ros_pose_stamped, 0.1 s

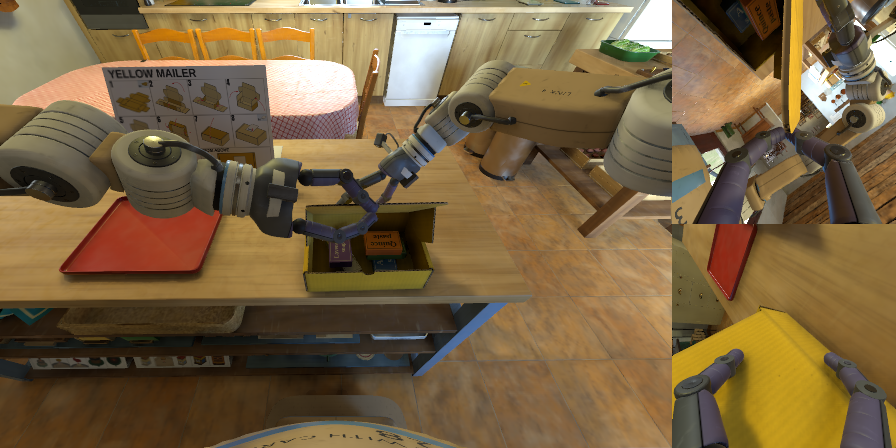R 490 -46 103, -17 65 -74, 47 -60 -64, 94, tips 0 -55 146, 0 55 147. L 338 -41 240, 12 -93 -36, 80 -12 59, 0, tips 0 9 146, 0 -5 146. Base. Head 0 48. Camera 104 0 482, 67 0 -75, 0 -100 0
right_pose: {position: {x: 0.4900, y: -0.0456, z: 0.1030}, orientation: {x: -0.895, y: -0.260, z: -0.012, w: 0.362}}
right_gripper: {position: 0.0940}
right_thumb: {thumb_x: 0.0000, thumb_y: -0.0554, thumb_z: 0.1461}
right_index: {index_x: 0.0000, index_y: 0.0552, index_z: 0.1470}
left_pose: {position: {x: 0.3379, y: -0.0411, z: 0.2402}, orientation: {x: 0.720, y: 0.400, z: -0.207, w: 0.528}}
left_gripper: {position: 0.0000}
left_thumb: {thumb_x: 0.0000, thumb_y: 0.0087, thumb_z: 0.1458}
left_index: {index_x: 0.0000, index_y: -0.0045, index_z: 0.1465}
base: {forward: 0.0000, left: 0.0000, turn_left: 0.000}
head: {pan: 0.000, tilt: 0.839}

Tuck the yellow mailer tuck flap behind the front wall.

right_pose: {position: {x: 0.4896, y: -0.0449, z: 0.1039}, orientation: {x: -0.895, y: -0.254, z: -0.010, w: 0.367}}
right_gripper: {position: 0.0939}
right_thumb: {thumb_x: 0.0000, thumb_y: -0.0557, thumb_z: 0.1462}
right_index: {index_x: 0.0000, index_y: 0.0556, index_z: 0.1470}
left_pose: {position: {x: 0.3533, y: -0.0405, z: 0.2377}, orientation: {x: 0.718, y: 0.404, z: -0.205, w: 0.529}}
left_thumb: {thumb_x: 0.0000, thumb_y: 0.0054, thumb_z: 0.1442}
left_index: {index_x: 0.0000, index_y: -0.0001, index_z: 0.1445}
base: {forward: 0.0000, left: 0.0002, turn_left: 0.000}
